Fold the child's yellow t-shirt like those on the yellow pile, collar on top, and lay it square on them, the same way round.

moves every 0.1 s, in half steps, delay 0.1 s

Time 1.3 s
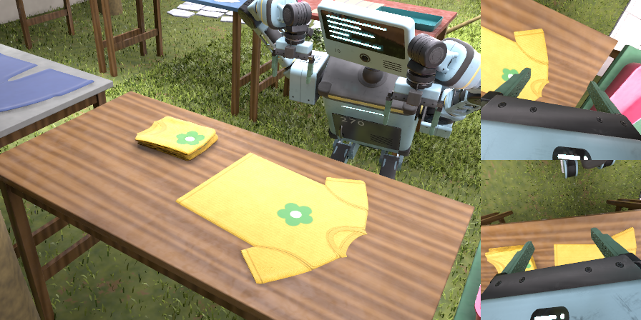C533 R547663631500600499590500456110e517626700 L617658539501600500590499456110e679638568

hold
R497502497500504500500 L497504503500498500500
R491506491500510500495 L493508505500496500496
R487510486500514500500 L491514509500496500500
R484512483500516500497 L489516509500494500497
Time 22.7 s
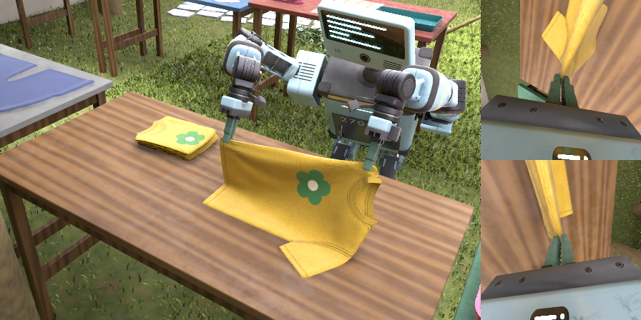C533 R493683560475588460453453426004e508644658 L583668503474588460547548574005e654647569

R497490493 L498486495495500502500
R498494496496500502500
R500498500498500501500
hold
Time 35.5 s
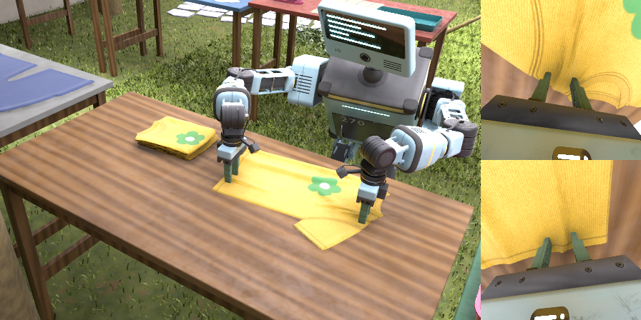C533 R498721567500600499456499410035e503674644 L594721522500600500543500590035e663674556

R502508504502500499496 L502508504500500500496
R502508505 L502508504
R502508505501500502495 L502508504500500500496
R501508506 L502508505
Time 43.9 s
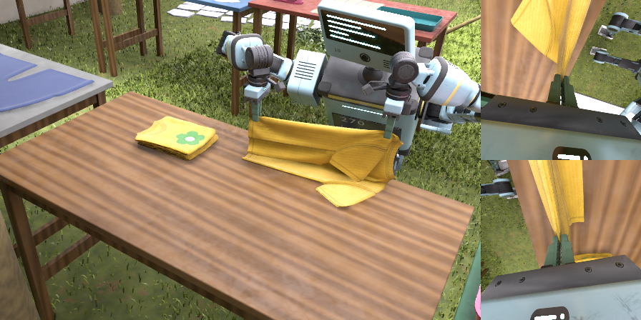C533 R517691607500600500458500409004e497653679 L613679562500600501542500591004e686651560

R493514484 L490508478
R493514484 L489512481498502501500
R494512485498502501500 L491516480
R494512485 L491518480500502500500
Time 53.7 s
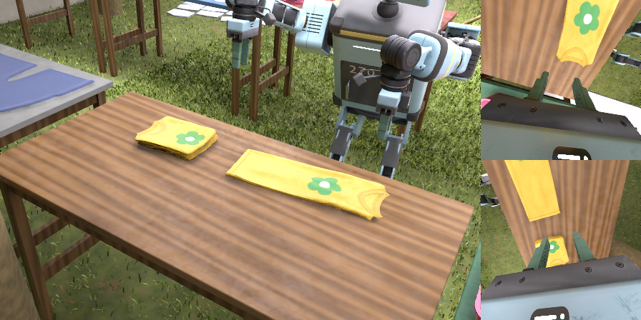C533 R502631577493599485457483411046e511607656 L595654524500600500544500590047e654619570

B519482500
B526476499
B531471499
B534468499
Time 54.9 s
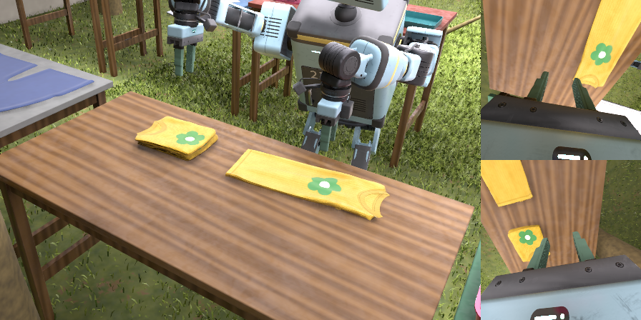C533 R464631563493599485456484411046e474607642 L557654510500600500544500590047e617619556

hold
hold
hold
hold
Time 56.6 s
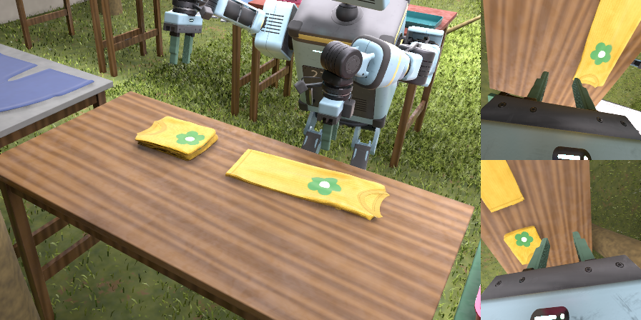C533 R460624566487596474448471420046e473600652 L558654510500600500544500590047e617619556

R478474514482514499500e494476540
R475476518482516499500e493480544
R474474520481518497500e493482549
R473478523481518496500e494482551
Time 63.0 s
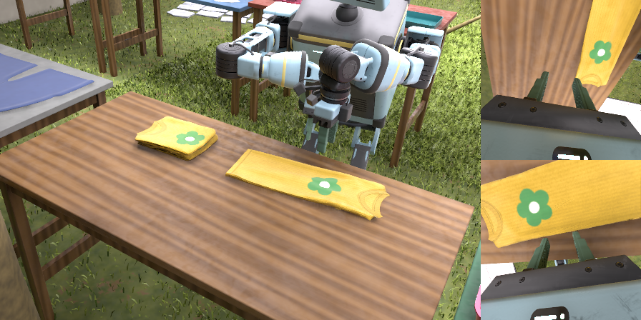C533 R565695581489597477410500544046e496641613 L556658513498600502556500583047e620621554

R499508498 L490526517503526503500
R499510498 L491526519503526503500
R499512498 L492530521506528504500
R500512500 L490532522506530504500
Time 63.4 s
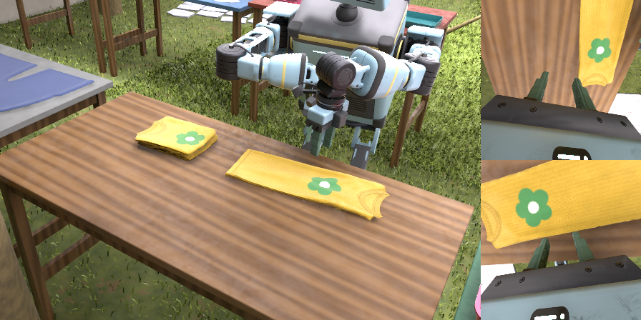C533 R565697581489597477410500544046e496642613 L554664517497600505571499570047e622625553

R500512500 L488532523504530505500
R499514498 L490534522503530503500
R501516497 L491536524505532502500
R501516497499500498503 L491540524505532502500
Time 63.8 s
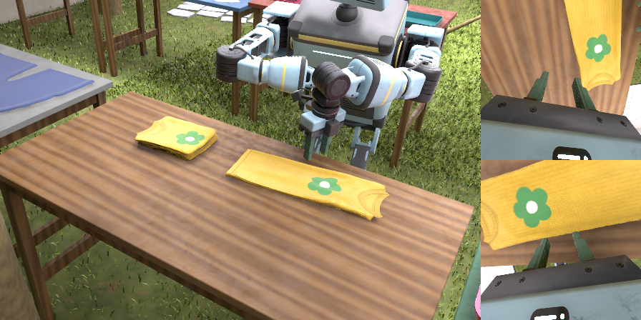C533 R565700581488597477410500544046e497644613 L552671522496599509585499552047e622630552

R499516498 L491540524506532504500
R499514498500500500500 L493540523505530502500
R499516498 L493540523505530502500
R500518500 L491542524505532502503
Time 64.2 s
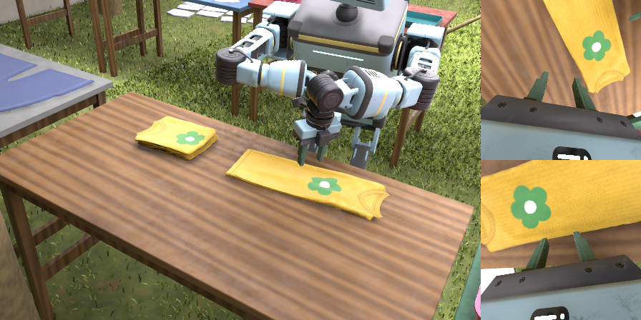C533 R565703580489597477410500544049e496646613 L550680527497599515595498530047e622635551

R499518498 L493542523505532502500
R499516498 L493542525505530502500
R499514498 L494542522503528501500
R499516498 L494542522503528501500
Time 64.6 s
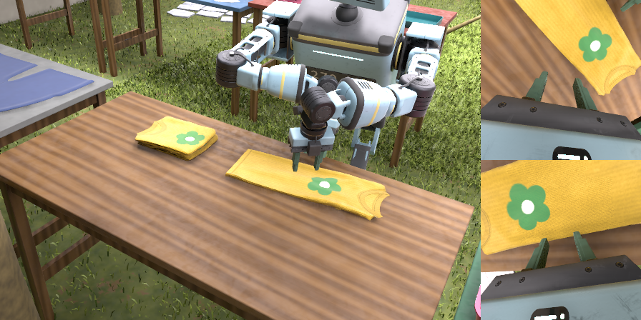C533 R565707580489597477410500544049e497648613 L549689533499598519600499507050e620641552

R499516498 L496540521504526500500
R500516500 L496540521504524500500
R500514500e502500499 L497538519504524500500
R501514497 L497538519503524501500
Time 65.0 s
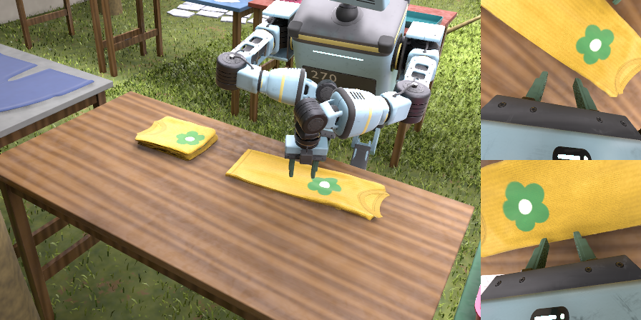C533 R565710580489597477410500544049e497649613 L548698537503598521599500488050e619645553

R501512497 L498538516503522501500
R500512500 L498536516502520499500
R499510498 L498532514502516499500
R499510498 L499530513502516499500
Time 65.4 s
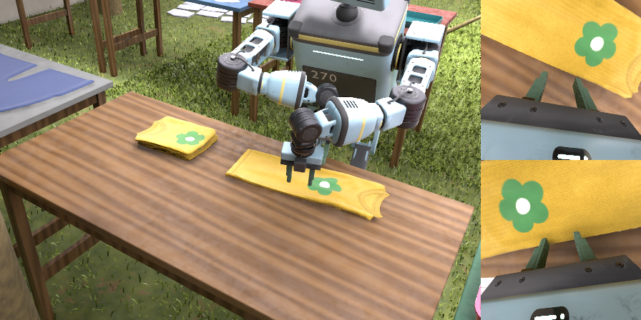C533 R565713579489597477410500543049e497651613 L548706541507597522596500472050e617649554

R499510498 L500530511502514499500
R500508500 L500528511502512499500
R500506500 L500524511502512499500
R500506500 L500522509502510499500
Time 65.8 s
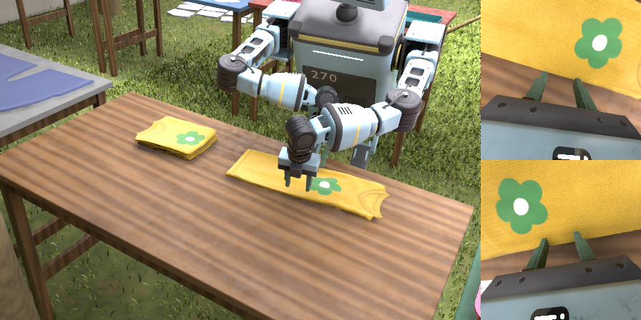C533 R564715579489597477410500544049e497652613 L548712543509597523593500462050e616653555

R500506500 L501520506502508499500
L502516505500506500500
L502510504500504500500
hold
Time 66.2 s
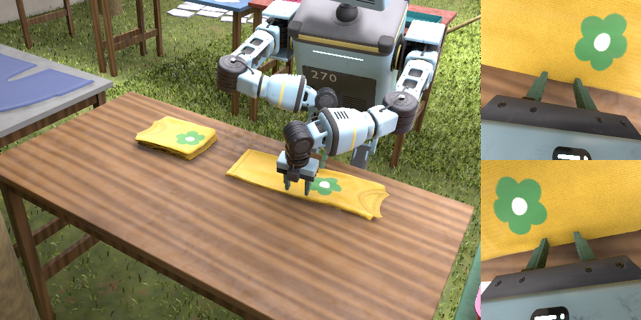C533 R564716579489597477410500544049e497652613 L548716545511597523590500457050e615654556

hold
hold
R500504500 L500502500
R500510500 L501510502
R500514500 L500516504
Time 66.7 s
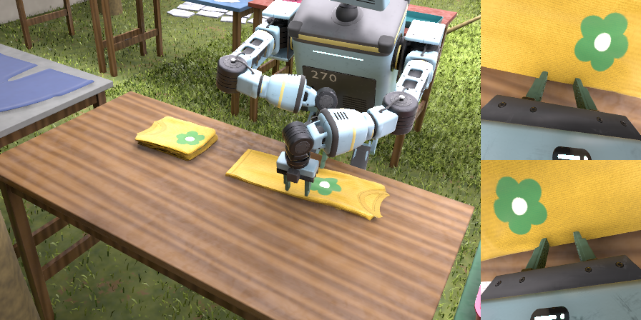C533 R564716579489597477410500543049e497653613 L548716545511597523590500456050e615655556

R499514498 L501516506
R499514498 L502516505
R500516500 L502516504
R500514500 L501514502
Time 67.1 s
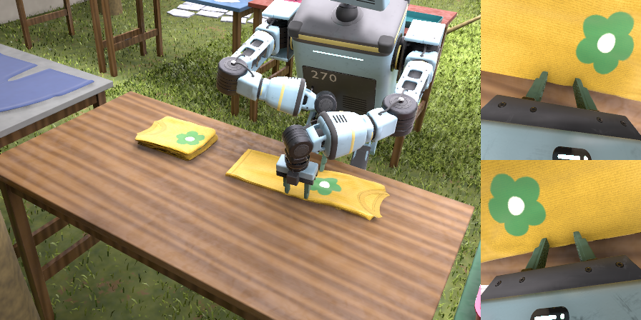C533 R564719579489597477410500543049e497654614 L548720546511597523590500456050e615657556

R500510500
hold
hold
R500506500
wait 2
R500504500
L500506500
R500506500
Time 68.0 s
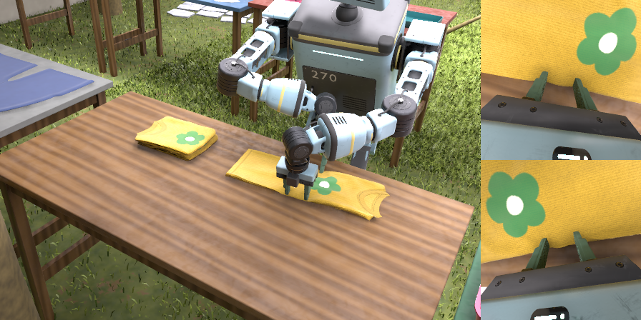C533 R564720579489597477410500543048e498655613 L548721546511597523590500456050e615657556

R500506500500500500497 L501506502500500500496
hold
hold
L500504500
R500506500501500497496 L500506500502500499495
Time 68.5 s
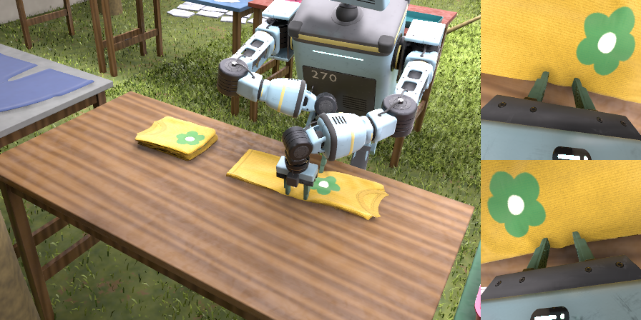C533 R564720579489596476410500543045e498655613 L548721546512597523590500456046e615657556

hold
hold
R500506500500500500500 L500506500501500502500
R500506500500500500496 L500506500501500502496
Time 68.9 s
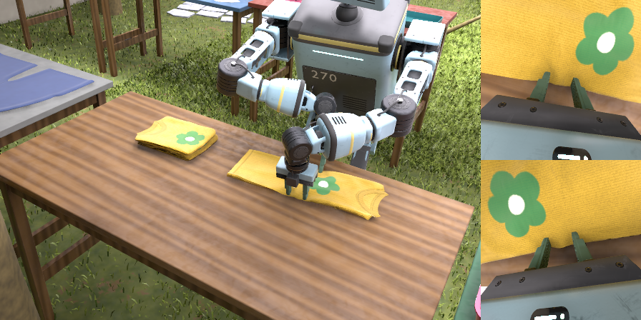C533 R564720579489597477410500543042e497655614 L548721546512597523590499456042e615657556

hold
L500504500500500500500
L500506500
R500506500500500500495 L500506500500500500496
hold
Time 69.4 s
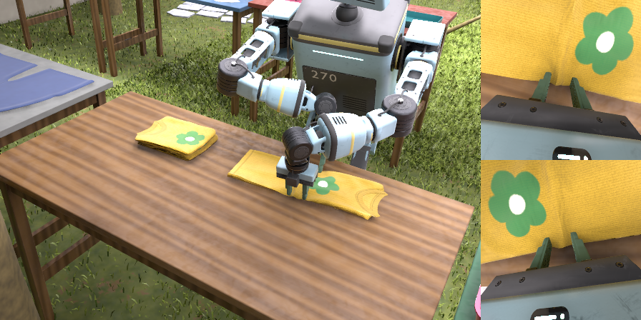C533 R564720579489597477410500543033e498655614 L548721546512597523590500456034e615657556

hold
hold
R500506500499500498496 L500506500500500500495
hold
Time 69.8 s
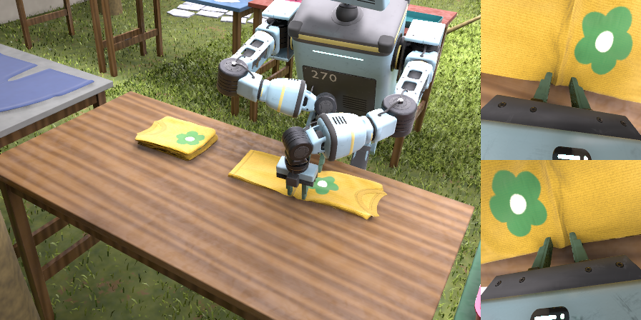C533 R564720579489596476410500543030e497655614 L548721546512597523590500456030e615657556

hold
R500506500502500499500
R500506500502500499496 L500506500500500500496
hold
hold
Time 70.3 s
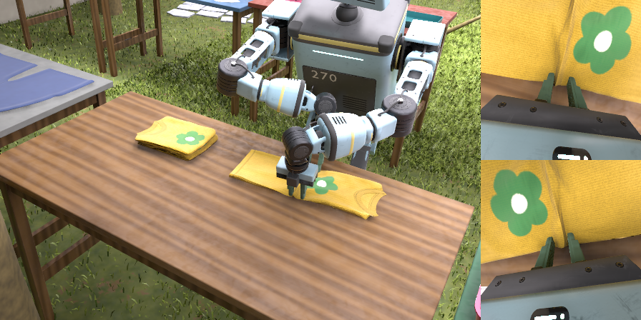C533 R564720579489597477410500543026e497655614 L548721546512597523590499456026e615657556

hold
R499506498500500500495 L500506500503500501495
hold
L500506500500500500500
hold
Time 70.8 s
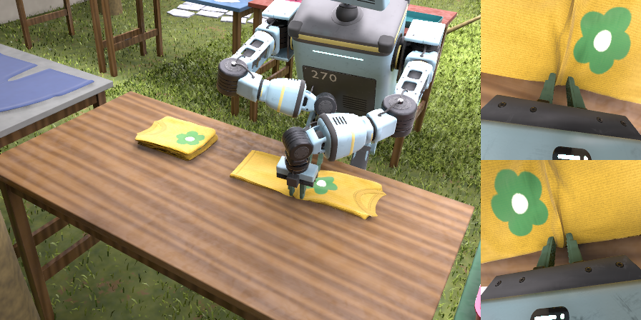C533 R564720579489597477410500543022e498655614 L548721546511597524590500456022e615657556

R500506500500500500496 L500506500500500500496
hold
hold
hold
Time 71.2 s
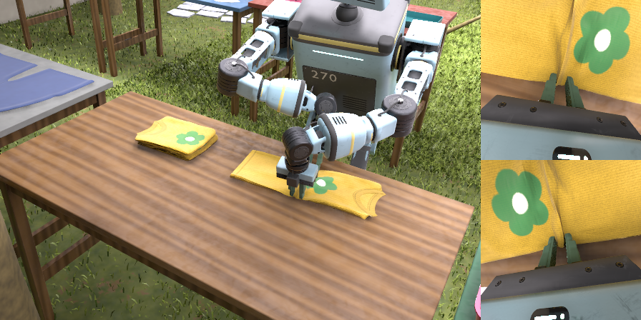C533 R564720579489597477410500543018e498655613 L548721546512597523590500456019e615657556

R500506500499500498495 L500506500500500500495
hold
hold
hold
R500506500502500499496 L500506500500500500495
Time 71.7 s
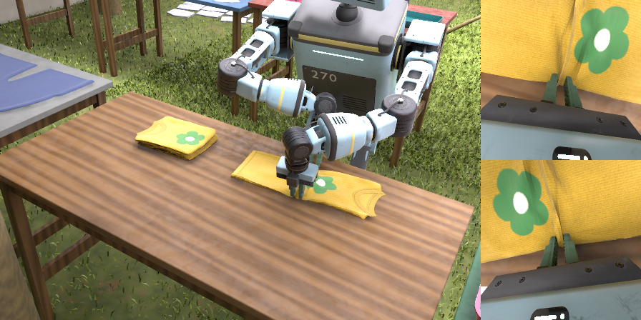C533 R564720579489596476410500543014e497655614 L548721546512597523590500456015e615657556

hold
hold
hold
R499506498500500500495 L500506500500500500494
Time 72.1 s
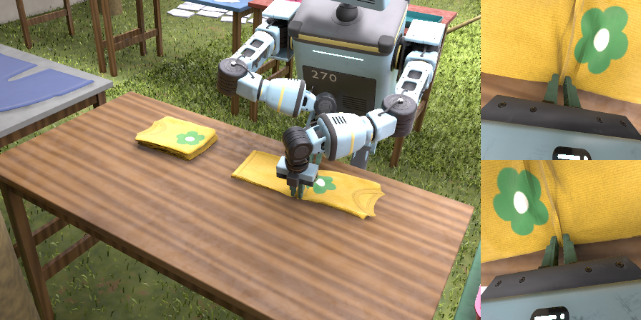C533 R564720579489597477410500543011e497655614 L548721546512597523590500456012e615657556

R499506498500500500495 L500506500500500500494
L500506500
hold
hold
R500506500500502500490
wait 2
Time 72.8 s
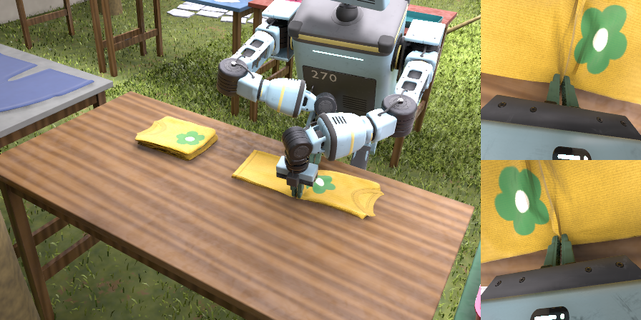C533 R565720579489597476410500544004e498655613 L548721546512597523590499456007e615657556

hold
hold
hold
hold
hold
hold
hold
hold
hold
hold
L500508500
hold
L500506500
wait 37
R498502501 L500500500
R498498501 L500496500
R497492499 L500490500
R497486499 L500484500501500502500
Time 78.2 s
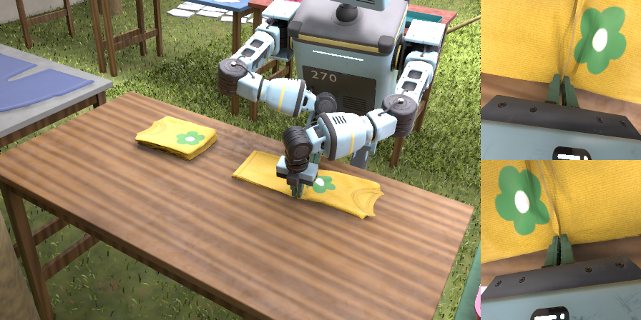C533 R564719579489597477410500544004e497655614 L548720546512597523590499456007e615656556

R498482501 L500480500
R501482502 L500480500
R500480500 L500478500
R500476500 L502478499
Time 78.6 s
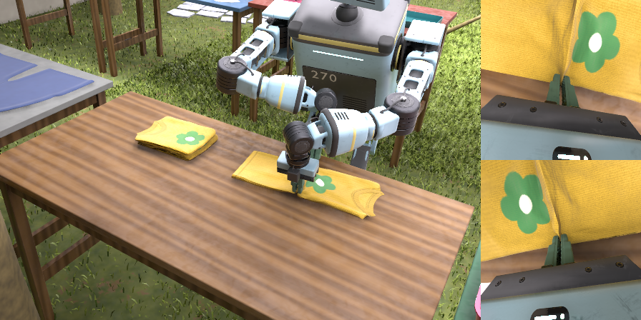C533 R564715579489597477410500544004e497653613 L548715546511597523590500456007e616654555

R498474501 L500474500
R498474501 L500472500
R500472500498498501500 L500470500
R500470500 L500470500500498500500
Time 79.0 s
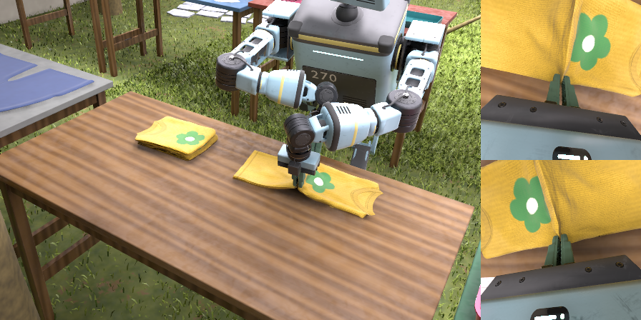C533 R564710579489596476410500543004e496649613 L549709546511597523590500456007e617651554

R500468500 L500468500
R498468501 L500466500
R500466500 L500464500
R500464500 L500464500498500501500
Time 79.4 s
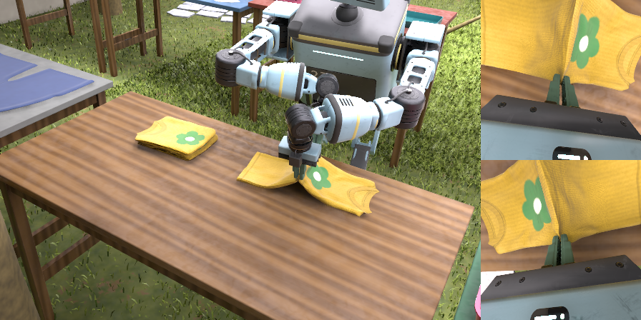C533 R564702579489596476410501543004e496646613 L548702546511597523590500457007e617648554

R500462500 L500464500
R500462500498500501500e504470498 L500462500
R500462500 L500460500
R500460500 L500460500
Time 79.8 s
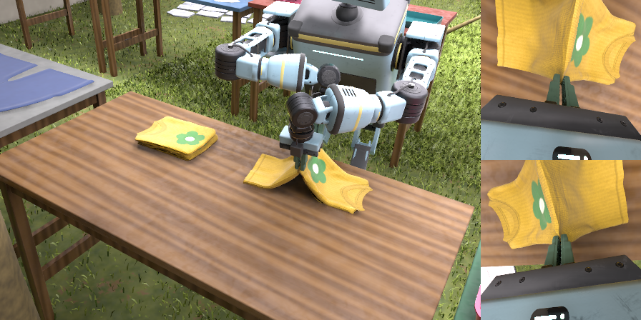C533 R564694579488596475410500543004e496640613 L548693546510597522590500457007e618643553

R500460500 L500462500500500500500
R500462500 L499460498
R500460500498500501500 L500460500
R500460500 L500460500498500501500
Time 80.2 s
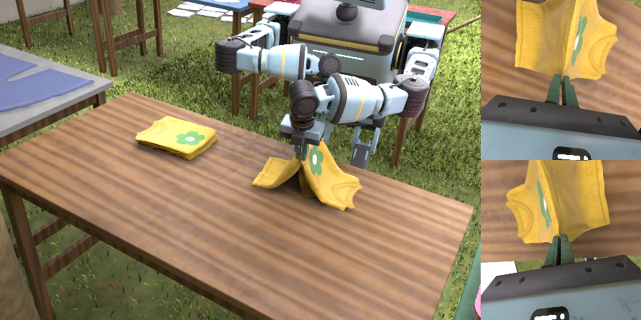C533 R564685579488596474410500543004e496635613 L549685546510597522590500457007e617639553

R501460502 L500460500e504470500
R500460500 L500460500e501462502
R500460500 L500460500e497464503
R500462500498500501500 L498460501
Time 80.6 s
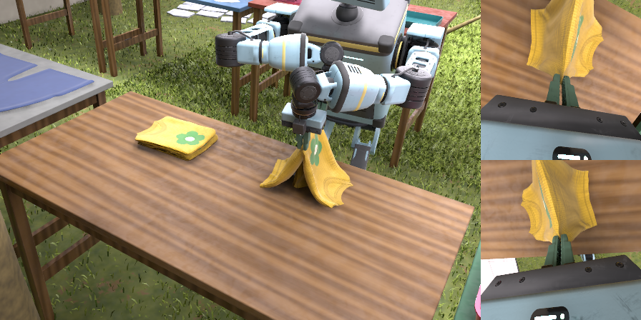C533 R564676579488596474410501543004e496631613 L548676546510597521590500457007e617632553

R500464500 L500462500
R500464500e502458505 L500464500499500503500
R500464500 L500464500
R500466500e504456509 L500464500e498464505
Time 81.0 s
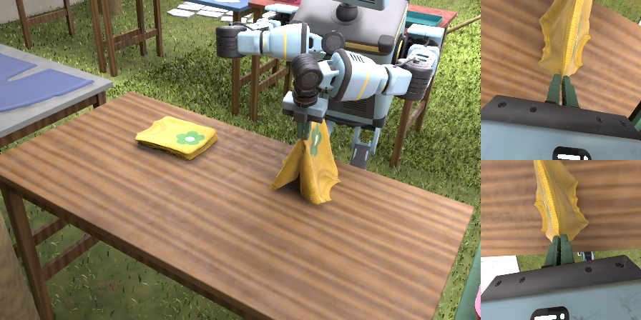C533 R564668579488596473410500543004e497623614 L548668546509598520590501457007e617627554

R500470500e501466508 L500470500
R500468500e506478504 L500468500
R500468500498500501500 L500470500e497472508
R500472500 L500472500e495470509
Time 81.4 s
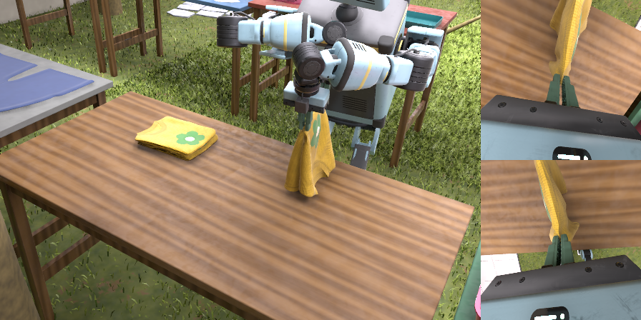C533 R564662579488596473410500543004e497617616 L548661546509597521590501457007e617621556

R500474500 L500472500498500501500
R500476500e501474508 L500476500
R500478500e503464512 L500478500
R500480500e502472510 L500480500
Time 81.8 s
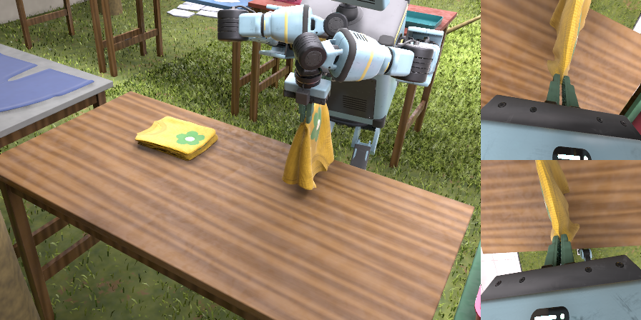C533 R564656579487595473410500543004e498612617 L548656546509598520590501457007e616617557

R500482500e503480507 L500482500
R498484501e502488504 L499484498e497484508
R498488501 L500486500e499482507
R500488500 L500488500e499482507
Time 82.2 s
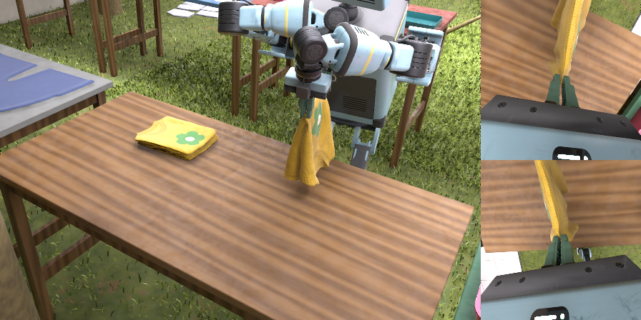C533 R564653579487595473410500543004e498609618 L548652546509598520590501457007e616614558

hold
hold
hold
hold
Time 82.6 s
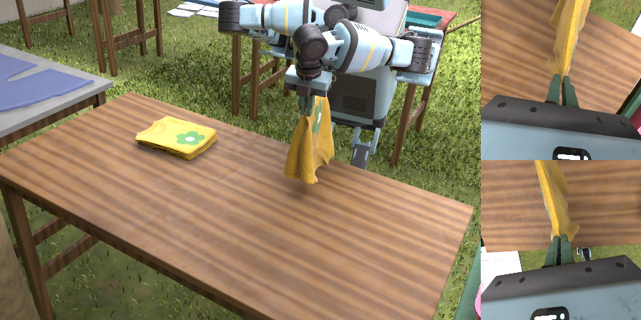C533 R564652579487595473410500543004e498609618 L548652546509598520590501457007e616612559

hold
hold
hold
hold
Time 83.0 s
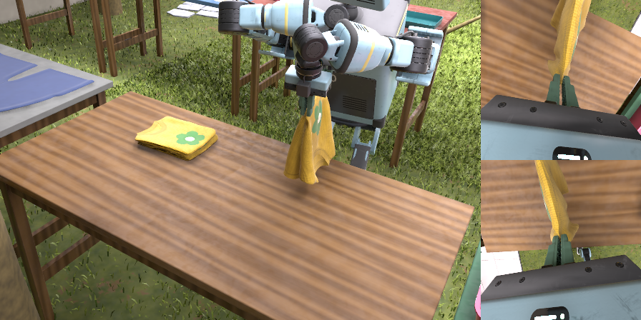C533 R564652579487595473410500543004e498609618 L548652546509598520590501457007e616613559

hold
L500498500
hold
hold
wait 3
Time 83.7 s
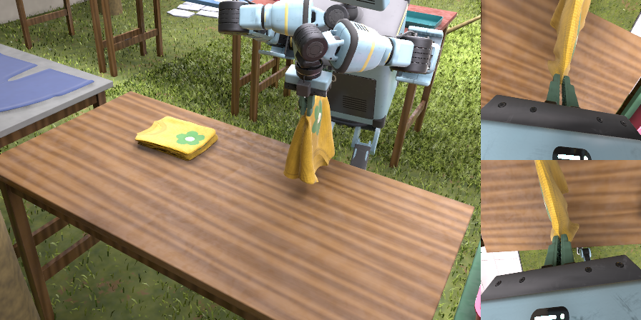C533 R564652579487595473410500543004e498609618 L548651546509598520590501457007e616612559

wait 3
R496498502498496501500 L500500500498496501500
R491498504499492503500 L502500499498490501500
R490498507499488503500 L504498498500486500500
R488498508500486500500 L504498500500486500500
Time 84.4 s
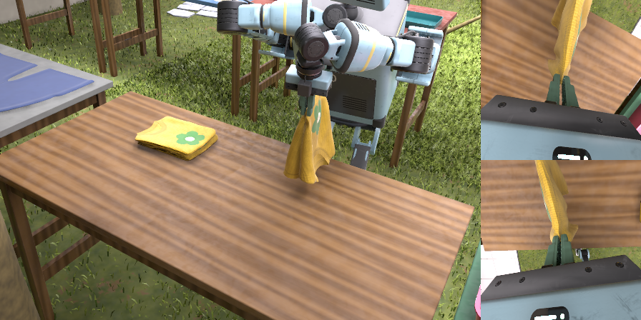C533 R563652580488595471408500538004e497609619 L549651546507598520593501462007e617612558

R485498506500484500500 L504498500500486500500
R485498506501484502500 L504498500501484502500
R485498506501484502500 L504498500501482502500
R484498507500482500500 L507498501498482501500
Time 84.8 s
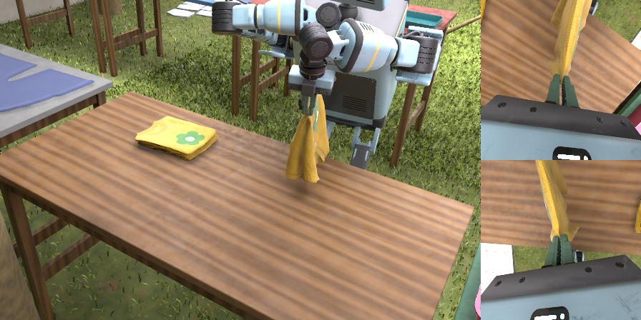C533 R560651581491595470404499527004e492610622 L550651546504598521596501474007e620612557

R482498508498480501500 L507498501498480501500
R480498509499480503500 L506498504501480502500
R479498507501478502500 L506498504501478502500
R479498507501476502500 L506498504501476502500
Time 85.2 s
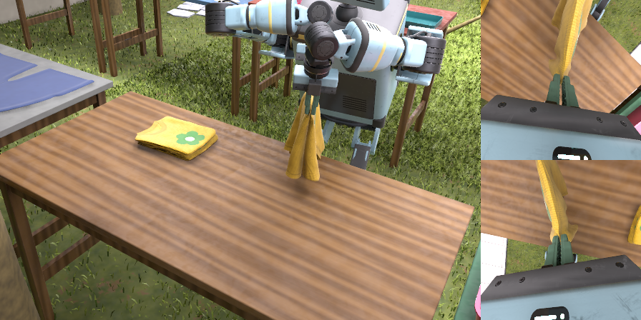C533 R555651583495595469401498511004e487613625 L551651547500598520599502489007e624611555

R476498506501476502500 L507496506501476502500
R475498507501476502500 L508496508500476500500
R475496509499474503500 L508496508500474500500
R475496507499474503500 L509498509501474502500
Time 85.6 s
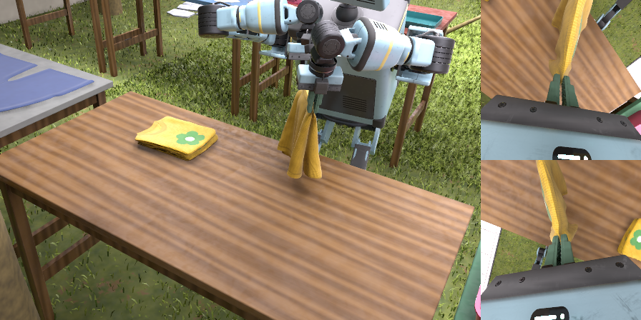C533 R550650585499595468400496492004e481616630 L553650548496598520600503508006e629610554

R474498505501474502500 L508498512501472502500
R474498505501472502500 L508498512501472502500
R472496506501470502500 L506496513501472502500
R470498507501470502500 L507496516501470502500e529486500
